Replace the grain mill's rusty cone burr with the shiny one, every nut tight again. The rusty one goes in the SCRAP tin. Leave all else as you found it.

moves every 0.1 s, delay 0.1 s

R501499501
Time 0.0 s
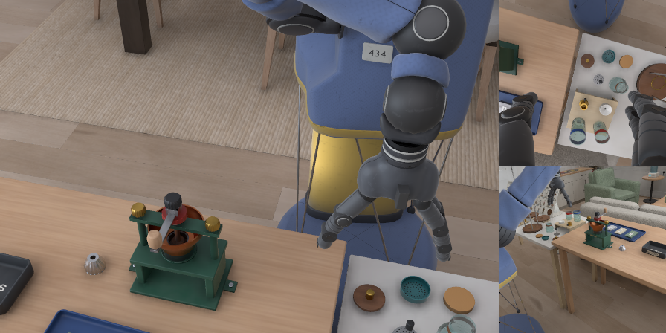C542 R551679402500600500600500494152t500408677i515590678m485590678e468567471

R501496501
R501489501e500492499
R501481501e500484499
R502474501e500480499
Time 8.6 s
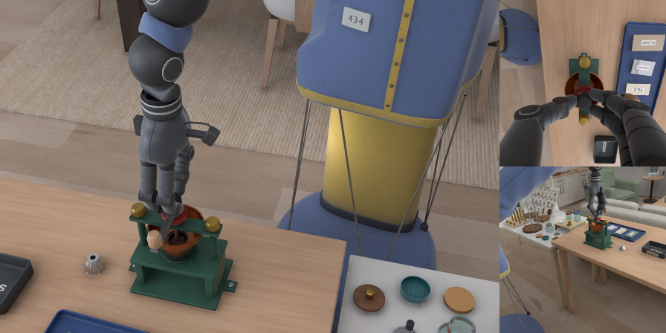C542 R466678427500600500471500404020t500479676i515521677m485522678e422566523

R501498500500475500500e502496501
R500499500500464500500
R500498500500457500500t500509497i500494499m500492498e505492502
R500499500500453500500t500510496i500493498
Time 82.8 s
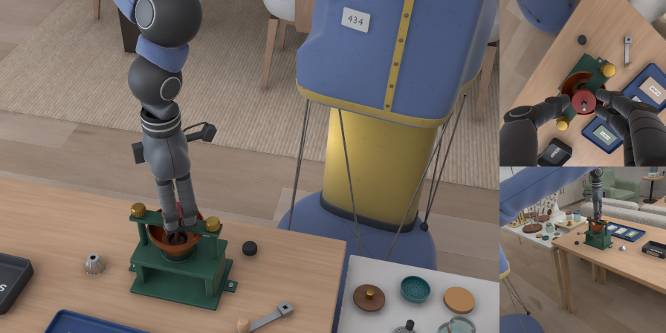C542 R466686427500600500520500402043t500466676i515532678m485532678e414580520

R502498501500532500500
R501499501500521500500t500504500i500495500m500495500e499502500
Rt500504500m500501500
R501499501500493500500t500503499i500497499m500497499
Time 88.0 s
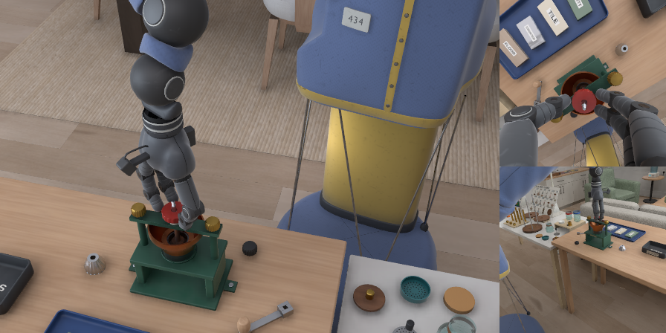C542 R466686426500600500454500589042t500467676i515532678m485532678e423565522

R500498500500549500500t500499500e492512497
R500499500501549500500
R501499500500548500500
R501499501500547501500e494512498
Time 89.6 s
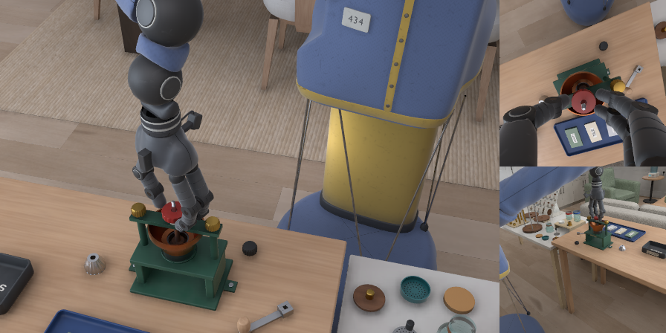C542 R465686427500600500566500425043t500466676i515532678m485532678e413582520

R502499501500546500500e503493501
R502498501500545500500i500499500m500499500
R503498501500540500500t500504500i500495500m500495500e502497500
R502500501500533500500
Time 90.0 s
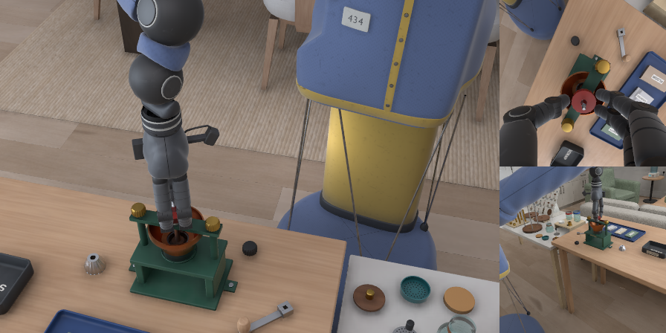C542 R466685427500600500512500401043t500466676i515532678m485532678e414580520

R502498500500521500500i500495500m500495500e501500499
R501499501500509500500t500504501i500496500m500500499
R501498501500495500500t500502499i500498499m500497499
R500498501500482500500t500507498i500494498m500493498
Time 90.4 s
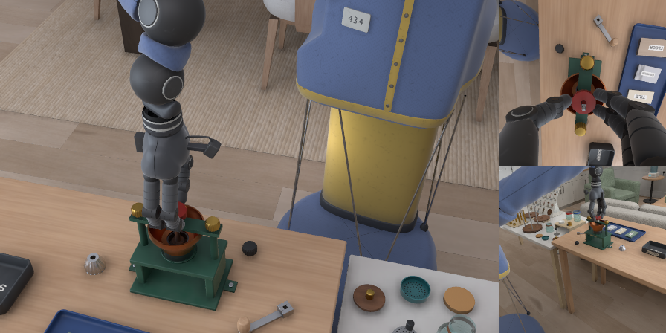C542 R466686427500600500479500402036t500470677i515528678m485530678e415579521

R500499501500469500500t500512496i500490497m500488497
R501499500500459500500t500513496i500488497m500488497e504493500
R501498500500454501500t500513496i500488497
R501498500499453500500
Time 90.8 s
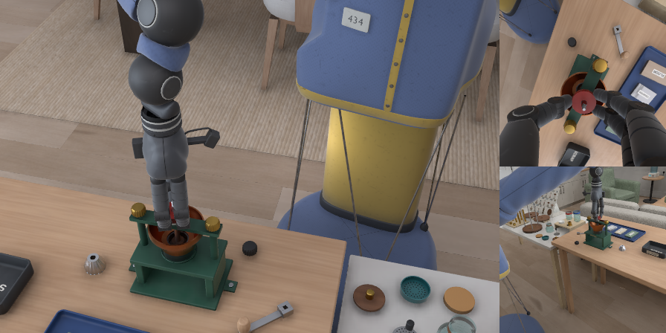C542 R466686427500600500521500402033t500471676i515527678m485527678e416577521

R500498500500452500500e503493502
R500498500500451500500t500514496
R501498500500452500500e506490500
R501498499500452500500
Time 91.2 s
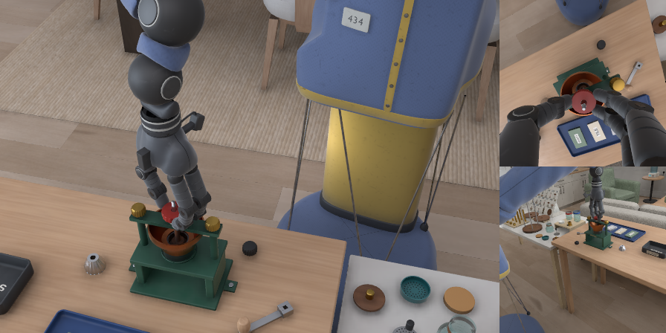C542 R465686427500600500585500447033t500471676i515527678m485527678e418572521

R501498499499452500500e506491500
R501498499499452500500
R501498499499452500500
R502498499500452500500e508490499
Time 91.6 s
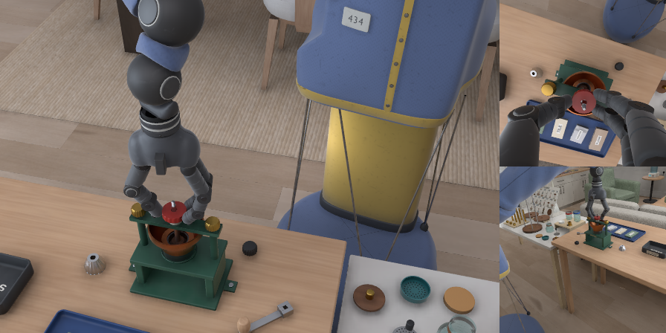C542 R465685426500600500600500508033t500471676i515527678m485527678e420569522

R502498499500452501500
R502498499499452501500
R502498500499452500500e507491500
R502498500500451500500
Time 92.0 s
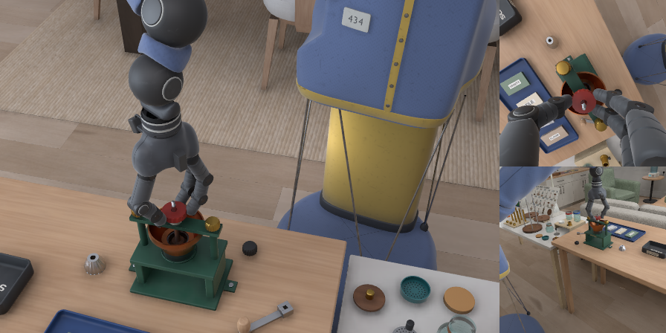C542 R465685426500600500563500578033t500472676i515527678m485527678e425563522

R503498500500450500500e510489499
R503498500500450500500
R503498500499450500500e509489500
R503498501500449500500
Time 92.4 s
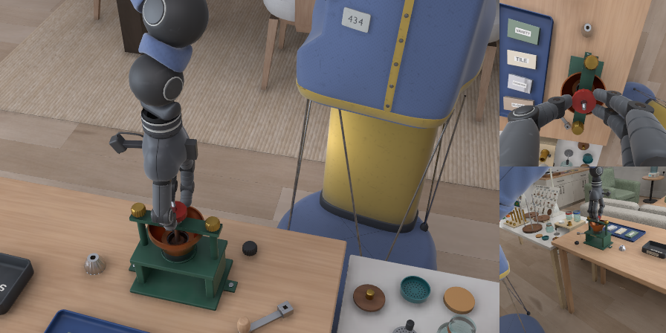C542 R466685426500600500494500600033t500472676i515527678m485527678e429557522

R503498501500449500500e510489500
R503499501500450499500
R503498502500450499500e511489500
R502498502500450500500
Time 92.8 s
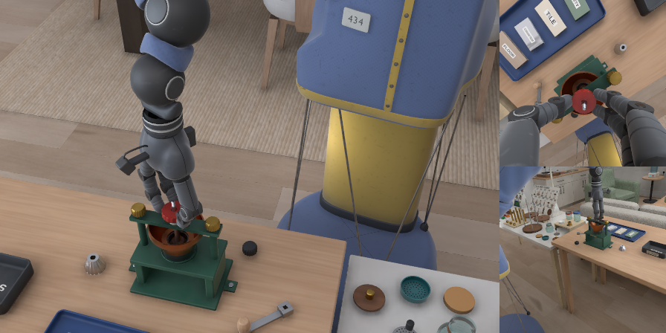C542 R466685426500600500427500568033t500472676i515527678m485527678e435551522

R502499502499450500500e513488500
R502498502499450500500
R502498502500450500500
R501499502500456500500e504497498
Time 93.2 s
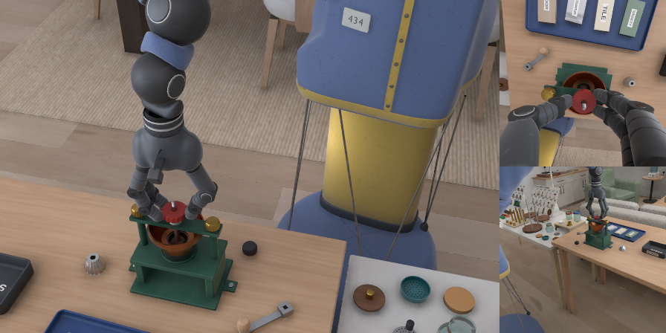C542 R466685426500600500400500499033t500472676i515527678m485527678e441546522

R502499502500465500500e490509499
R501499502500478499500e486513499
R501498501500491499500
R502499501500498500500
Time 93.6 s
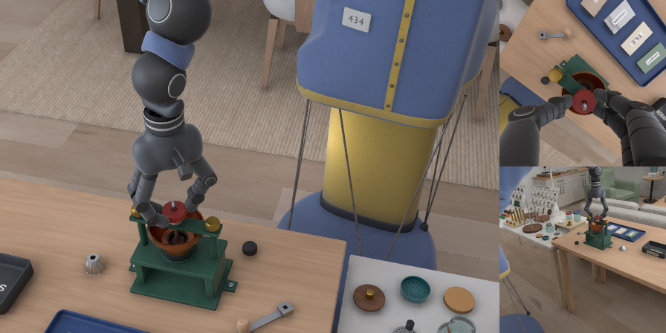C542 R466685426500600500410500456033t500472676i515527678m485527678e438547523

R502499501
Rt500512496
Rt500506498i500494498m500495499e495507498
Rt500499500i500501500m500501500e491510498
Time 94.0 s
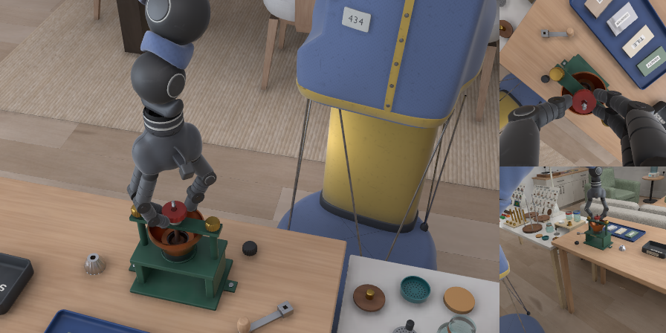C542 R466685426500600500411500455033t500472676i515527678m485528678e438548523

R501499501500501500500t500498500i500502500m500502500e489512498
Rt500497500i500503500m500503500e489512498
R502499501500508500500t500497500i500503500m500503500e485517498
R502498500500519500500
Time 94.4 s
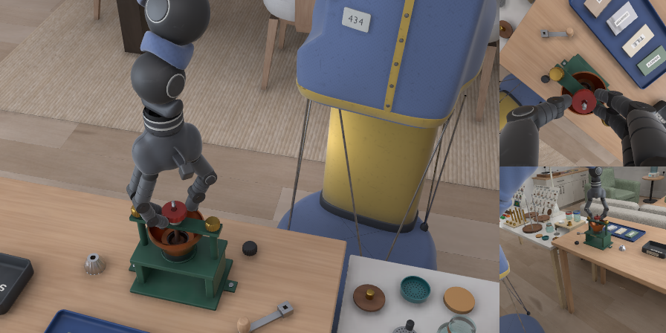C542 R466685427500600500410500457039t500469676i515530678m485530678e433553523

R501499499500532500500i500502500
R501498499501543500500
R502499500501548500500t500499500
R502499500500549500500
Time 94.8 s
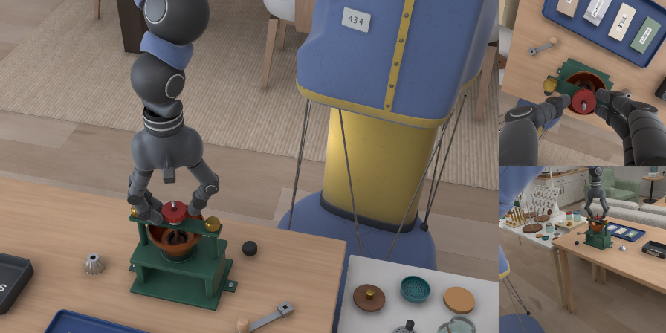C542 R466685426500600500400500508042t500467676i515533678m485532678e428559522

R501498500500550501500e490514497
R500499500500550501500
R501499499500549500500e492513497
R501499499500550500500
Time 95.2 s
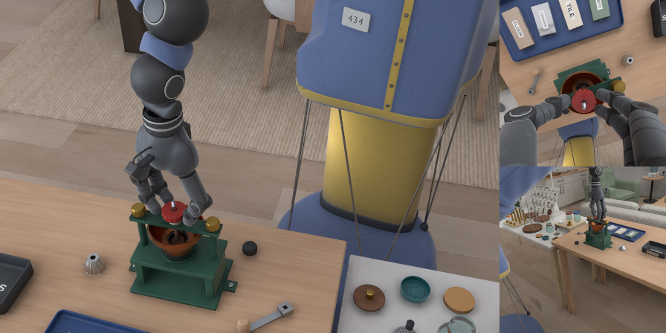C542 R466685426500600500426500567043t500467676i515533678m485532678e425563522

R500498500500550500500
R501498500500550500500e492513498
R500499501501550500500
R501498500501549501500
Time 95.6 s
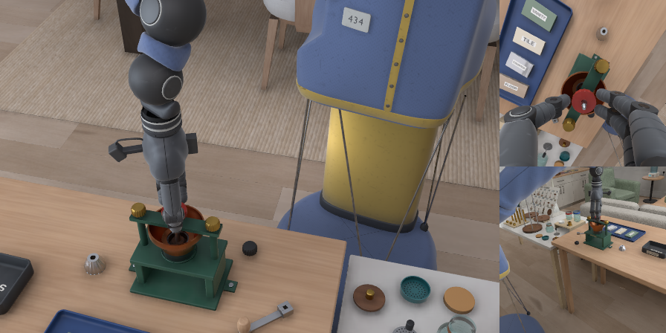C542 R466685426500600500502500600043t500467676i515533678m485532678e420569521

R501499500500548501500e493512497
R501499501500548500500
R500498501500547500500e493511500
R500499501500548500500
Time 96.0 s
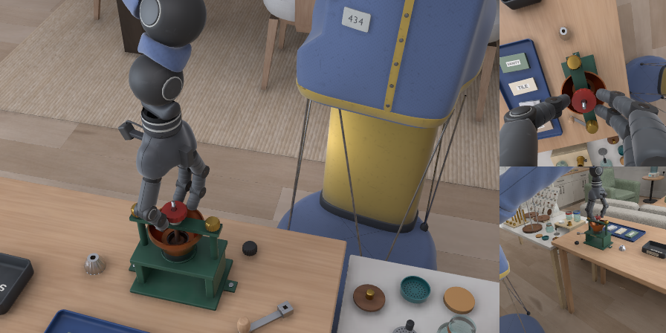C542 R466685426500600500568500573043t500467676i515533678m485532678e418574521

R501499501500548500500e495511498
R501499502500548500500
R501498502501548500500
R502499502501548500500e496510497
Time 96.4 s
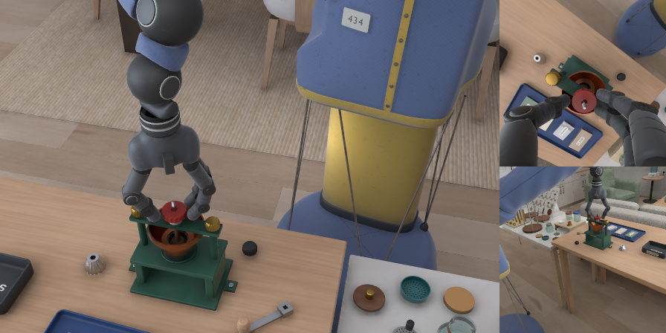C542 R465685426500600499598500519043t500467676i515533678m485532678e416577521

R502499501500548500500
R502498501500547501500e495509499
R501499502500547500500
R502499501500546500500e496509498
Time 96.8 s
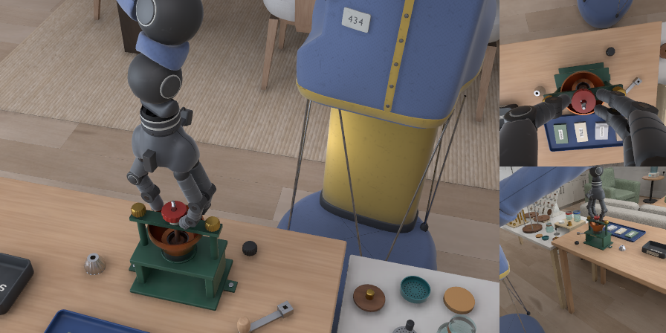C542 R465685426500600500582500442043t500467676i515533678m485532678e413582520

R502499501501544500500e502498499
R503498501500544500500e505492500
R503498501500546500500
R502498501500545500500t500504500i500494500m500495500e499502500
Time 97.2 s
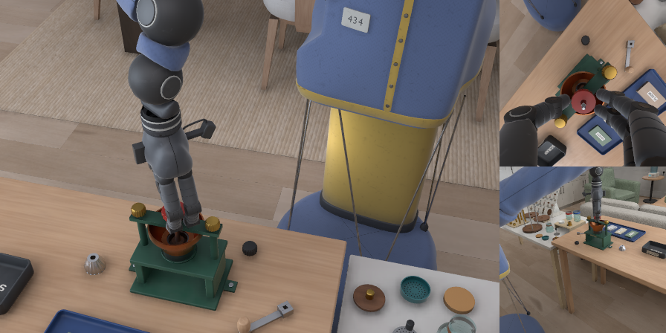C542 R466685427500600500535500406043t500467676i515533678m485532678e414580520

R501500501500537500500e501498500
R502499501500525500500t500504500m500495500
R502498500500513500500t500504501i500499500m500499500
R501499500500500500500t500504499i500496499m500495499
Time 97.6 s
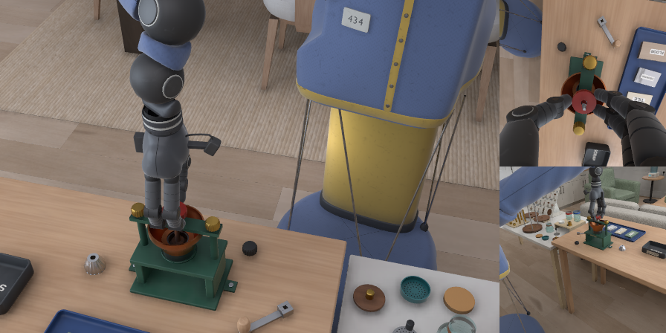C542 R466685427500600500481500402037t500470676i515529679m485530679e414580520

R501499501500486500500t500509497i500492497m500491497
R500499501500473500500t500512496i500489497m500489497e502496501
R500498500500461500500t500509497i500492498m500492498
R500498500500454500500t500510497i500491498m500491498
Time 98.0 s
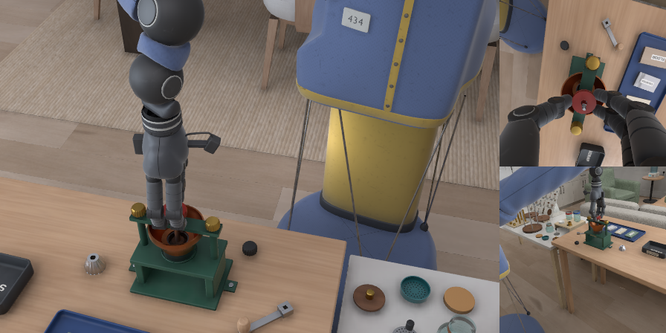C542 R466685427500600500499500400034t500471676i515527678m485528678e415579521

R500498500499453500500t500512496i500490497m500490497e504492501
R500498500499452500500t500513496i500489497m500489497
R501498500500452500500m500490497
R501498499500452500500e506492499
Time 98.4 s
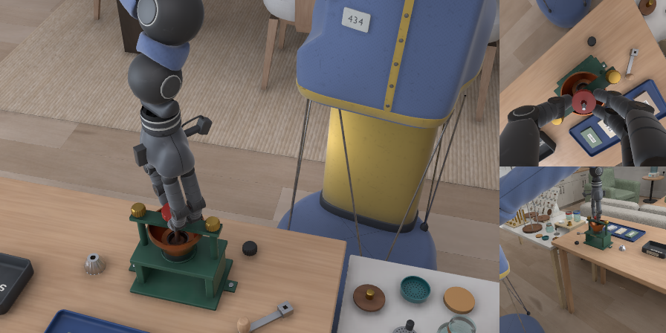C542 R466685427500600500564500423033t500471676i515527678m485527678e416575521

R501498499499452500500
R501498500499452501500e506491500
R501498499500452501500
R501498499500452500500e506491499
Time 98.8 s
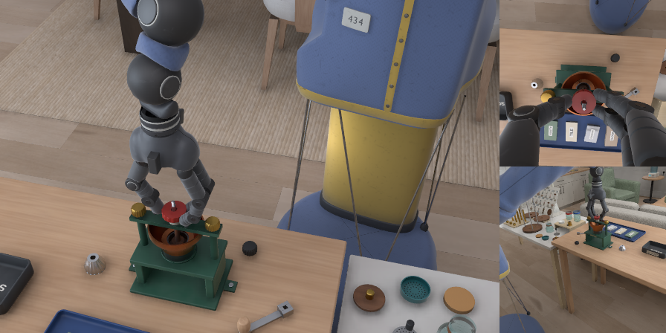C542 R465685426500600500599500484033t500471676i515527678m485527678e419571522

R502498499500452500500
R502498499499452500500e507490500
R502498499499452500500
R502498500500452500500
